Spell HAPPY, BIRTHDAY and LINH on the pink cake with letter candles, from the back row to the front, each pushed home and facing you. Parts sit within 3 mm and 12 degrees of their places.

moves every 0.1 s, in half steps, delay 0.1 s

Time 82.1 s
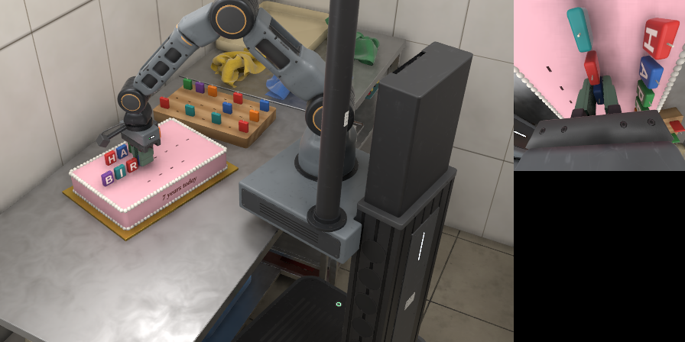C538 R430753587500600500427500569024e492645578

hold
hold
hold
R500488500
R502476501
R502462501499498502500
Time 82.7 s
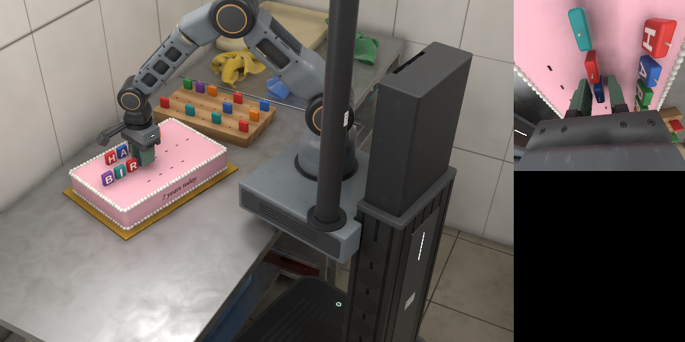C538 R430751587500600500427500569028e493644578

R500456507500496500500
R500464529500482500500
R501478556500466500500
R504490591500444500500
R504498618500426500500
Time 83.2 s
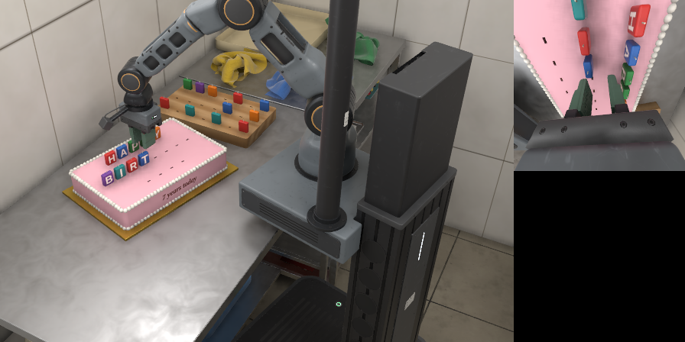C538 R431743599499600500412500548028e497642583

R505502630501418498500
R506502636503416499500
R506504636502414501500
R505510638500412500500
R505522638503412499500
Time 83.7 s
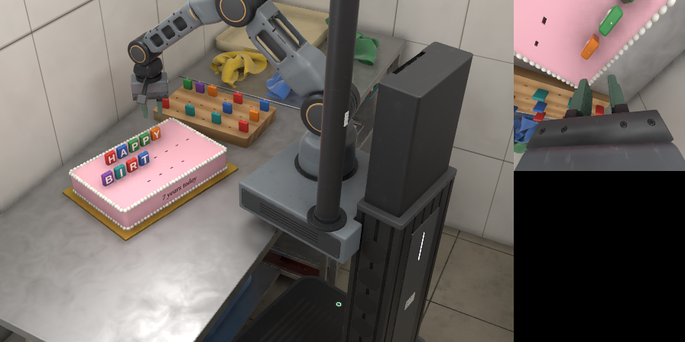C538 R432744635500600499404500471028e495650600

R506530636503414499500
R506532629502418501500
R505532616502426501500
R503526586502444501500
R501516553503464499500
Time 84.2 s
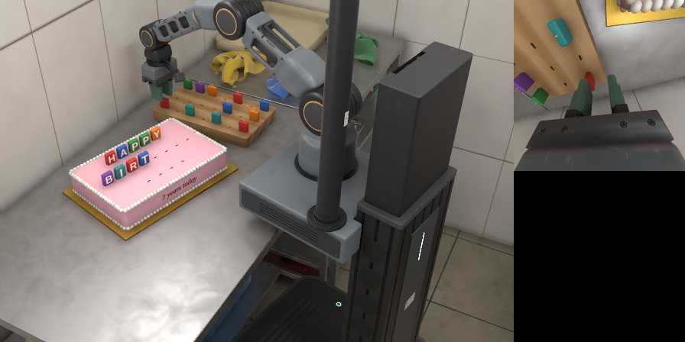C538 R434752668500600499445499416028e493668617

R499506523503482499500
R498502506
hold
hold
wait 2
R500512500
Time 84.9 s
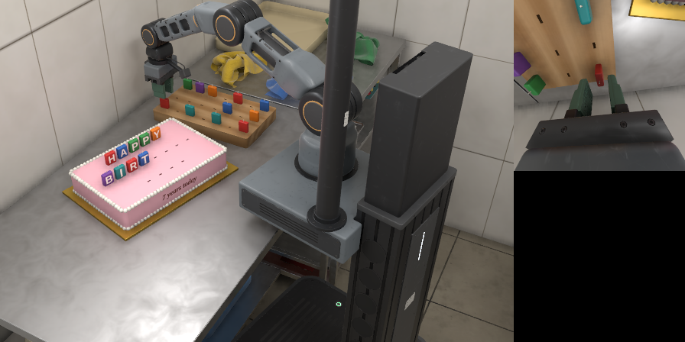C538 R434753671500600500452500412028e492670619

R500526500
R500538500
R500540500500500500472
R500532500
R500518500
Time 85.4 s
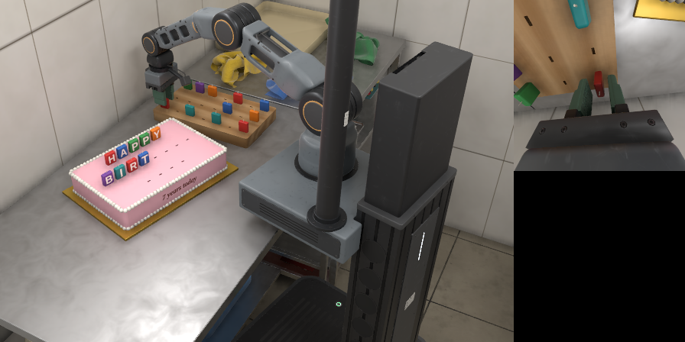C538 R434761670500600500452500412028e491675620

hold
hold
hold
hold
hold
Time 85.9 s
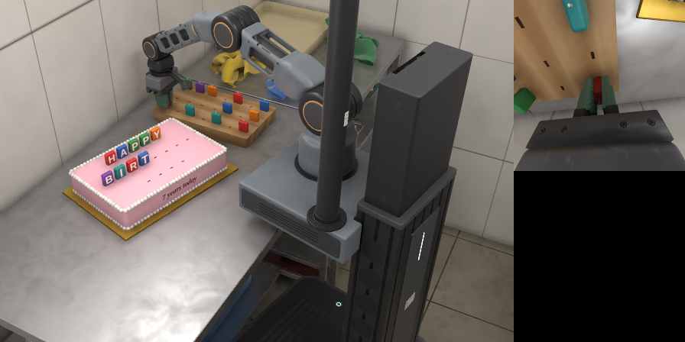C538 R434762670500600500452500412011e491675620

hold
R500486500
R500466500
R500440500
R500418500
R500406500
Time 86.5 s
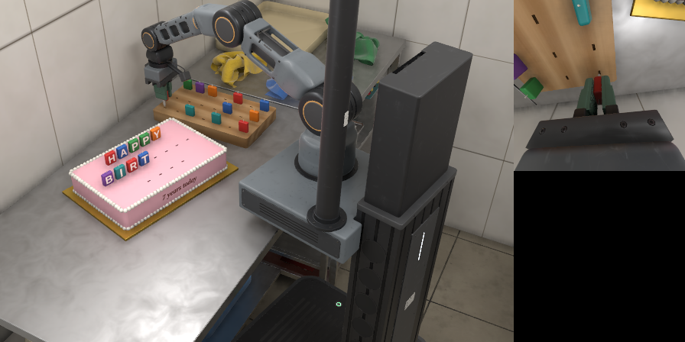C538 R434750671500600500452500412011e493669618

R501408496498502499500
R499426476498514499500
R496446452500530500500
R492470414500552500500
R490490381499570502500
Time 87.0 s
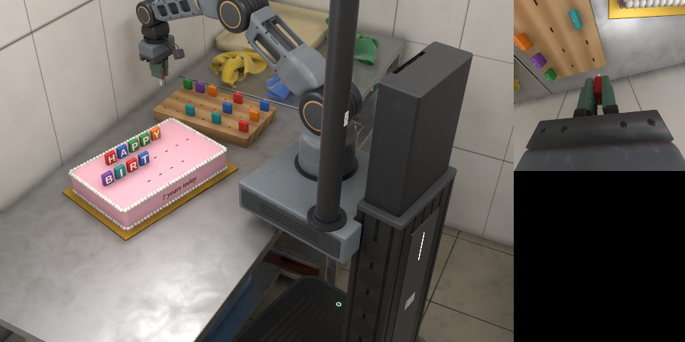C538 R433733660500600500433500426011e496656610

R489498364497580501500
R489500356498586499500
R489504354498590499500
R490508355497590501500
R494518360497590501500
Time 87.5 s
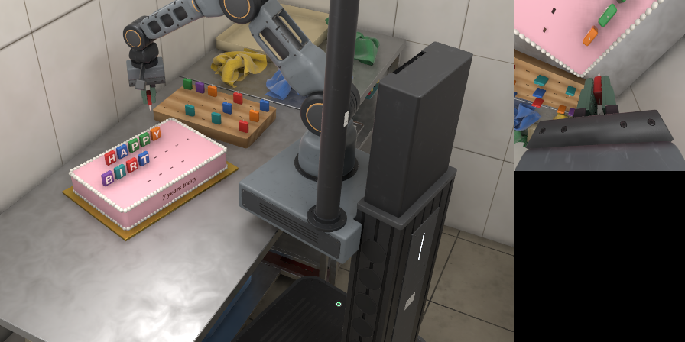C538 R430734617500600500400500505011e499643591

R504530371498588499500
R519538395498584499500
R531540420497576501500
R530530450499556502500
R523520472500536500500
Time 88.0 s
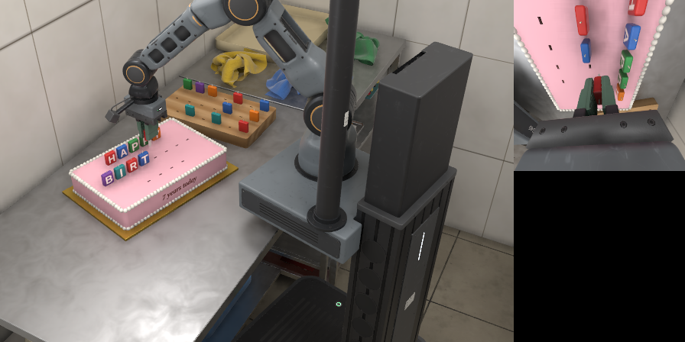C538 R435742595500600500422500563011e500639581

R512510489498518499500
hold
R499500502500500500500
hold
R500500500
R500508500
